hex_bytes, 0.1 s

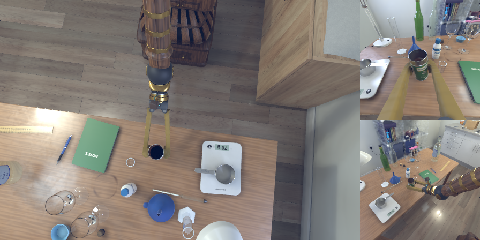R -93 926 23, -7 49 -87, -100 -6 5, 56. Camera 1025, 0 99 16, 100 0 0

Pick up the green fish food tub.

88779280182981D723A87
